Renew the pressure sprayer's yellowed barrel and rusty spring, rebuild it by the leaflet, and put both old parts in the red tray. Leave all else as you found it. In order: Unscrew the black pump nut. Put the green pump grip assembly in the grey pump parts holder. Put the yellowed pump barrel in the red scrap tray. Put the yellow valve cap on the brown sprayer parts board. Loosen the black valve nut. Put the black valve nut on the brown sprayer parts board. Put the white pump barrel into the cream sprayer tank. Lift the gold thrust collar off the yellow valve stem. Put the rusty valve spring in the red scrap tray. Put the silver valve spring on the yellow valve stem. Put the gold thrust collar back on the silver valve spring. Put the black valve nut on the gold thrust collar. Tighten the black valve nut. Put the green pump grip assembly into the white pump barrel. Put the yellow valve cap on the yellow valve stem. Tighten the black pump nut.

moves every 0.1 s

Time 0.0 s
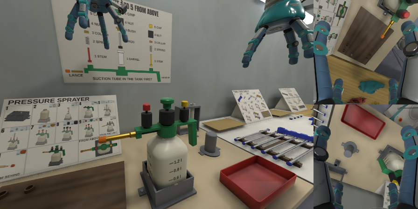C511 R581482327500600500401500489126t500427623i572500623m500572623r428500623e627443272 L464467331500600501599500510126t500573623i573500623m500427623r427500623e424428272 E494511

R500499499 L500499499
E490503
L500498499 E465509
E433518
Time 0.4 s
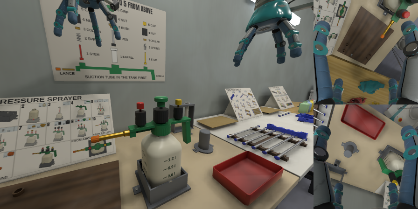C512 R576482330500600500401500485126t500427623i572500623m500572623r428500623e625442277 L460467329500600500599500515126t500573623i573500623m500427623r427500623e422428268 E491512

E407525
E398528
E411524
E441516
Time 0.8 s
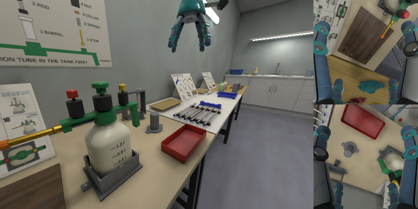C518 R529479350500600500415500447126t500427623i572500623m500572623r428500623e595440320 L423464304500600500585500552126t500573623i573500623m500427623r427500623e412425233 E468518

hold
hold
hold
hold
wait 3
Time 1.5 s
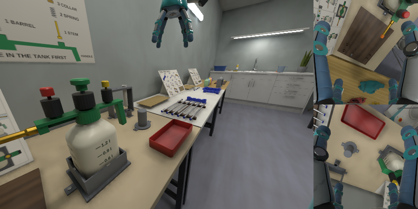C519 R516479352500600500421500439126t500427623i572500623m500572623r428500623e584439330 L415463295500600500580500561126t500573623i573500623m500427623r427500623e411425224 E462520

B500500502
B500500507
B500500514
B500500520
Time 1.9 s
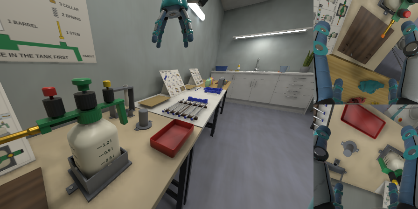C519 R516479352500600500421500439126t500427623i572500623m500572623r428500623e584439329 L415463295500600500579500561126t500573623i573500623m500427623r427500623e411424223 E462520

B500501526
R500498499 B500502530
L500499499 B500503535
B500504540
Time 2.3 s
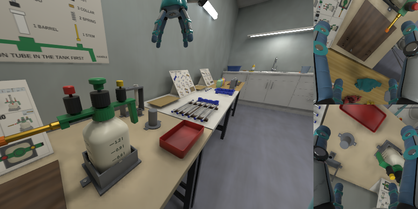C519 R516478352500600500421500439126t500427623i572500623m500572623r428500623e584439330 L415463295500600500580500561126t500573623i573500623m500427623r427500623e411425224 E462520

B500505545
B500507548
R499499500 L499499499 B500508553
B500510557
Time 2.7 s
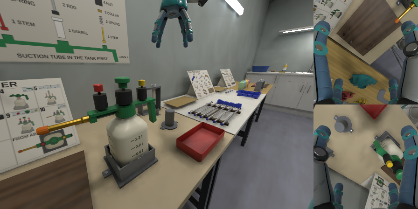C519 R516478352500600500421500439126t500427623i572500623m500572623r428500623e581439331 L415463295500600500579500561126t500573623i573500623m500427623r427500623e411425221 E462520

B499512560
B499514563
B499516568
R499499499 B500519571
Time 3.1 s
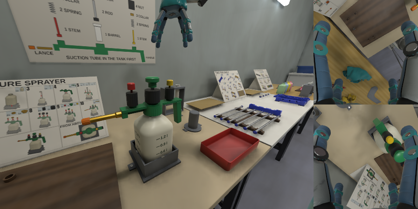C519 R516478352500600500421500439126t500427623i572500623m500572623r428500623e583439330 L415463294500600501579500561126t500573623i573500623m500427623r427500623e411425223 E462520

B500521574
L499499499 B501524574
B502526577
B502529578
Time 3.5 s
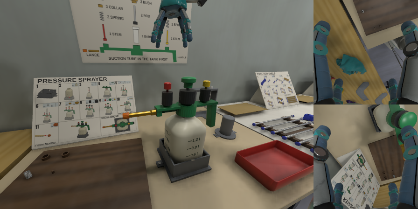C519 R516478352500600500421500439126t500427623i572500623m500572623r428500623e580439332 L415463294500600501579500561126t500573623i573500623m500427623r427500623e410425220 E462520

B503531581
R500499499 B505534585
B506536580
B506539569
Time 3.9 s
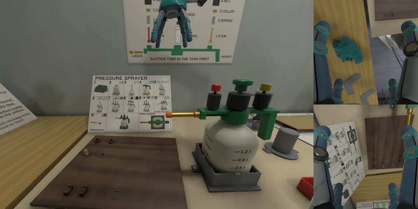C519 R515478352500600500421500439126t500427623i572500623m500572623r428500623e584439330 L414464294500600501579500561126t500573623i573500623m500427623r427500623e411425223 E462520

B505542564
B504545563
B504548562
B504550563
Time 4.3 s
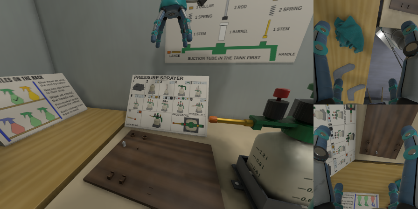C519 R515478352500600500421500439126t500427623i572500623m500572623r428500623e580439333 L415463294500600501580500561126t500573623i573500623m500427623r427500623e410425220 E462520

B504553561
B503556558
B503558557
B502561554
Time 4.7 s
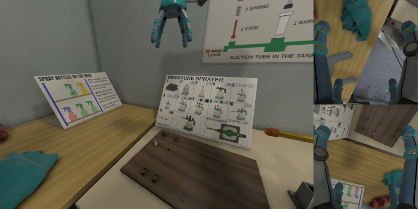C519 R515478352500600500421500439126t500427623i572500623m500572623r428500623e583439330 L415463294500600501580500561126t500573623i573500623m500427623r427500623e411425223 E462520

B502564552
B502566548
B501569545
B500571542
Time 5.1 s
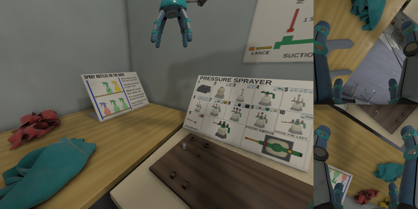C519 R515479352500600500421500439126t500427623i572500623m500572623r428500623e583439330 L415463294500600500580500561126t500573623i573500623m500427623r427500623e411425223 E462520

L500498499 B500574538
B500576533
B499578528
R501499499 B499580524
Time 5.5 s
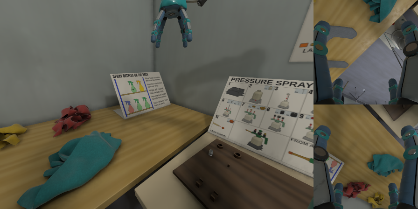C519 R515479352500600500421500439126t500427623i572500623m500572623r428500623e583439330 L415463294500600500580500561126t500573623i573500623m500427623r427500623e411424223 E462520

B499582518
B498584514
B497585510
B497587505
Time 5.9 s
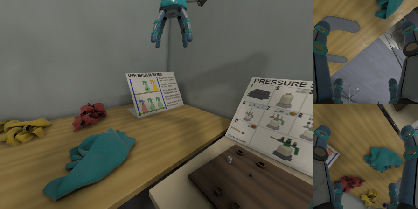C520 R515479352500600500421500439126t500427623i572500623m500572623r428500623e584439329 L414464294500600501579499561126t500573623i573500623m500427623r427500623e411424223 E462520

B496586521
B497584538
B499584537
B501585519
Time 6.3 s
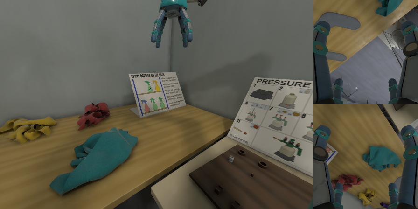C519 R515478352500600500421500439126t500427623i572500623m500572623r428500623e584439330 L415463294500600501579500561126t500573623i573500623m500427623r427500623e411425223 E462520

B497586490
L507497500 B484588479
R510496496 B465583512
R504493489 L504493487 B455579529
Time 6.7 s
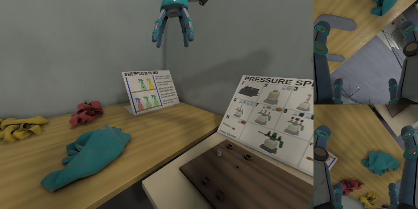C520 R516479351500600499421499439126t500427623i572500623m500572623r428500623e585439327 L415463294500600500580500561126t500573623i573500623m500427623r427500623e411424221 E462520

B449578527
B446577527
B445576527
B448575527
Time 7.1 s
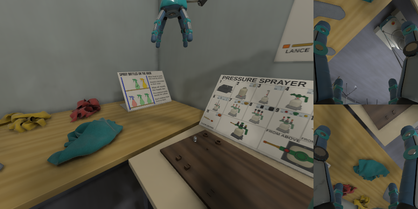C520 R516479352500600500421500439126t500427623i572500623m500572623r428500623e584439329 L415464294500600500580500561126t500573623i573500623m500427623r427500623e411424222 E462520

B454574527
B464573526
B478573526
B492573526
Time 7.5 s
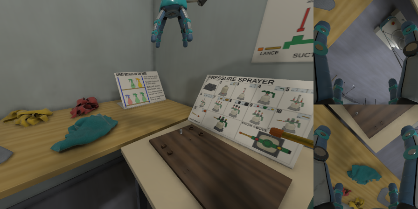C519 R516478352499600500421500439126t500427623i572500623m500572623r428500623e583439330 L415463294500600501579500561126t500573623i573500623m500427623r427500623e410425223 E462520

B499573521
B502573509
L501499500 B504574486
R504498498 B504574471
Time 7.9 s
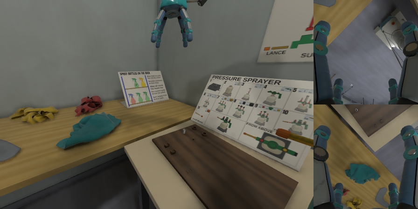C519 R516479352500600500421500439126t500427623i572500623m500572623r428500623e584439329 L415464294500600500579500561126t500573623i573500623m500427623r427500623e411424223 E462520

R504498498 L503498499 B503573457
L504498501 B501571464
L500498500 B501568469
B501567459
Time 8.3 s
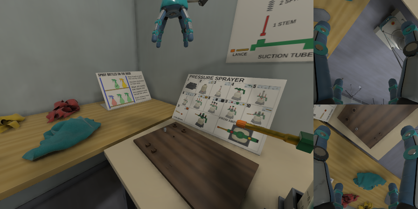C519 R516478352499600500421500439126t500427623i572500623m500572623r428500623e584439330 L415463295500600500580500561126t500573623i573500623m500427623r427500623e411425224 E462520

L498500500 B501567435
R506498501 B499565424
B495559442
B493556445
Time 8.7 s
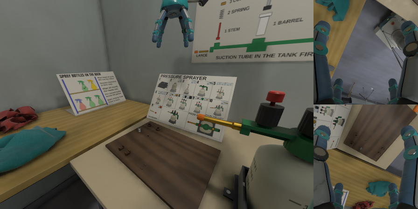C519 R516479352499600500421499439126t500427623i572500623m500572623r428500623e583439330 L415463295499600500580500561126t500573623i573500623m500427623r427500623e410425224 E462520

L496501500 B494554433
B493551435
B492547440
B493543442
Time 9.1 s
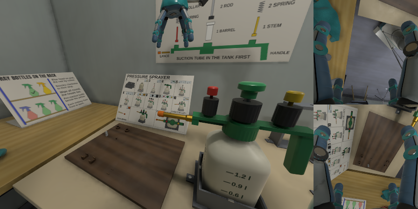C519 R516479352500600500421500439126t500427623i572500623m500572623r428500623e584439330 L415463295500600500580500561126t500573623i573500623m500427623r427500623e411425224 E462520

B495540442
B496538438
B496536436
B496533444
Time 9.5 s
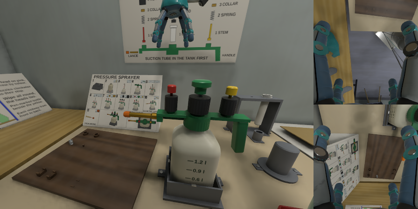C519 R516479352500600500421500439126t500427623i572500623m500572623r428500623e584439329 L415464295500600500580500561126t500573623i573500623m500427623r427500623e411425224 E462520

B497530451
B498528453
B499527453
B500525458
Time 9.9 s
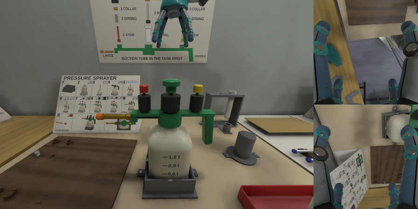C519 R516478352500600500421500439126t500427623i572500623m500572623r428500623e584439329 L415464295500600500580500561126t500573623i573500623m500427623r427500623e411425224 E462520

B500523466
B500522470
B501520480
B501519490
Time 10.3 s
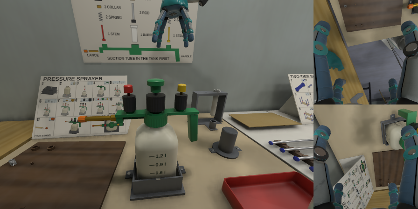C519 R516478352500600500421500439126t500427623i572500623m500572623r428500623e584439329 L415464295500600500580500561126t500573623i573500623m500427623r427500623e411425224 E462520

R499498499
L501498498
hold
hold
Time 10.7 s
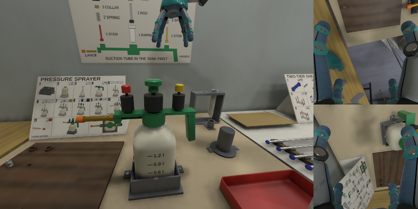C519 R516478352500600500421500439126t500427623i572500623m500572623r428500623e584439330 L415463295500600500580500561126t500573623i573500623m500427623r427500623e411425224 E462520

hold
hold
R501499498t500501500i499500500m500499500r501500500 L502499499500499500500t500499500i499500500m500501500r501500500 B500500500
R498502492500498500500t500509500i491500500m500491500r509500500 L508504501500495499500t500491500i491500500m500509500r509500500
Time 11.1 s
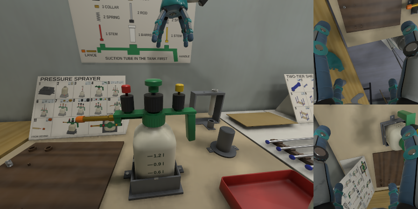C519 R516478352500600500421500439126t500427623i572500623m500572623r428500623e584439329 L415463295500600500579500561126t500573623i573500623m500427623r427500623e411425223 E462520

R497504484500496500500t500512500i488500500m500488500r512500500 L516510502500489499500t500488500i488500500m500512500r512500500
R495506481500495500500t500511500i489500500m500489500r511500500 L522516505500483498500t500489500i489500500m500511500r511500500
R493509479500493500500t500508499i490500499m500490499r510500499 L526520507500477497500t500492500i489500500m500511500r511500500
R492510474500491500500t500506500i489500500m500489500r511500500 L530523507499472496500t500494500i489500500m500511500r511500500
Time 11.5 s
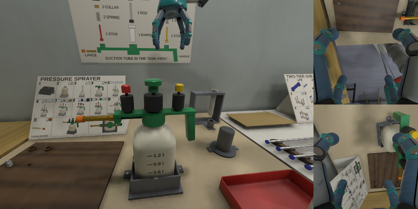C519 R514482345500600500426500433103t500442623i558500623m500558623r442500623e584439330 L424470297503600501562498578104t500559624i558500624m500442624r442500624e412425225 E462520

R491511470500490500500t500505500i489500500m500489500r511500500 L533524507499469495500t500495500i489500500m500511500r511500500
R491512468500489500500t500505500i488500500m500488500r512500500 L534525507498466495500t500495500i489500500m500511500r511500500
R490513467499488501500t500507500i489500500m500489500r511500500 L534526508497464495500t500494500i489500500m500511500r511500500
R490513467499488500500t500508500i488500500m500488500r512500500 L534525508497464494500t500492500i489500500m500511500r511500500e513501511
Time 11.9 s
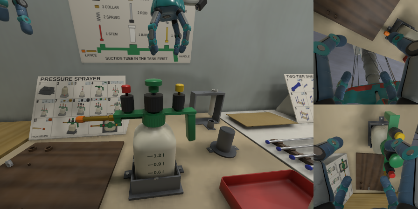C519 R510487334500600501436501423085t500447623i546500623m500546623r454500623e582440331 L436480300509600501524497597086t500553624i547500624m500453624r453500624e416427230 E462520

R491512468500488500500t500509500i488500500m500488500r512500500 L534525508497464494500t500491500i488500500m500512500r512500500
R491511470500489500500t500508500i495500500m500495500r505500500 L533525507496464495500t500491500i488500500m500512500r512500500
R492510473500490500500t500510500i495500500m500495500r505500500 L534526507494465495500t500491500i488500500m500512500r512500500
R493509476499492500500t500503499i497500499m500497499r503500499 L532527507494467495500t500488499i494500499m500506499r506500499
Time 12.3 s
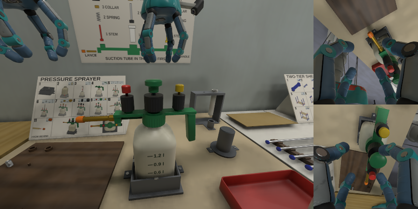C519 R506493321500600500450501413064t500458623i535500624m500536623r464500623e577440332 L451492304517599502471503596062t500542624i533500624m500467624r467500624e422429235 E462520

R495507480499494500500t500511497i481500494m500481494r519500494 L526527507495470495500t500487499i495500499m500505499r505500499
R495506483500495501500t500503500i499500500m500499500r501500500 L521525505495473495500t500496499i492500498m500508498r508500498
R496505486500496501500t500503501i503500501m500503501r497500501 L516524503496477496500t500485495i474500489m500526489r526500489
R498502492t500501501 L510520501497482497500t500497500i499500500m500501500r501500500
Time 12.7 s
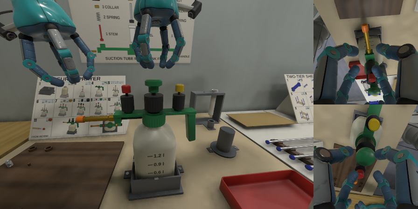C519 R503496313500600500458500409048t500466622i527500622m500527622r473500622e573441333 L462504307524597502435514575041t500530622i524500622m500476622r476500622e426433240 E462520

L505516500497487498500t500486495i486500493m500514493r514500493
L502508500498493499500t500503503i513500505m500487505r487500505
hold
Lt500507503
